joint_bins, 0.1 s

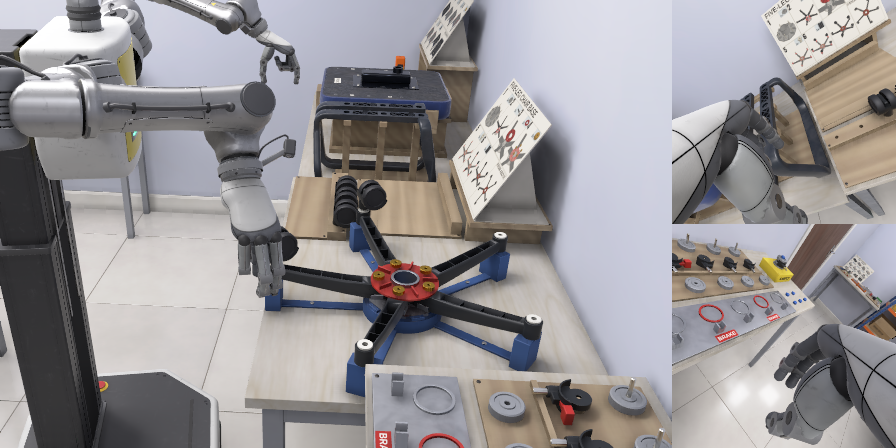R joints 102 121 -104 124 -114 90 -79, 366 -579 1092, 0 0 -100, 17 -99 0, 38, tips 14 24 134, 26 77 136, 7 78 135, -11 44 71. L joints 106 119 -119 130 71 -42 40, 488 519 1093, 0 0 -100, -100 0 0, 53, tips 11 -4 134, 17 -98 136, 7 -47 80, -11 -44 71. Torso joints 762. Base. Camera 319 -1424 1620, 16 87 -46, 99 -16 4

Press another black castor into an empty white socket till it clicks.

128 129 128 128 128 128 127 92 128 128 128 128 128 128 128 128 128 128 128 128 128 129 128 129 128 127 128 130 128 128 128 128 128 128 128 128 128 128 128 128 128 144 139 138
